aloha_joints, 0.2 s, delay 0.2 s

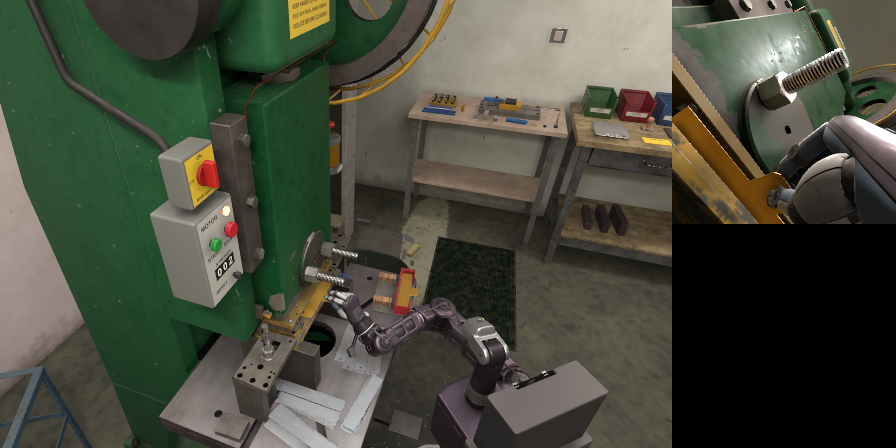R joints 96 -6 -82 102 -30 -76 92, 453 254 940, 86 52 2, -3 2 100, 0, tips 12 36 103, 19 43 105, 5 44 105, -9 36 47, -18 35 43. Torso joints 267. Base. Camera -434 581 1866, 76 -30 -57, -37 -93 0
[1.672, -0.107, -1.437, 1.784, -0.532, -1.328, 1.597, 0.00, 0.012, 0.036, 0.103, 0.019, 0.043, 0.105, 0.005, 0.044, 0.105, -0.009, 0.036, 0.047, -0.018, 0.035, 0.043, 0.267, 0.000, 0.000, 0.000]

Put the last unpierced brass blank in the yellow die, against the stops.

[1.652, -0.148, -1.450, 1.708, -0.563, -1.296, 1.624, 0.00, 0.016, 0.068, 0.084, 0.015, 0.024, 0.095, 0.003, 0.027, 0.094, -0.009, 0.036, 0.047, -0.018, 0.035, 0.043, 0.267, 0.000, 0.000, 0.000]
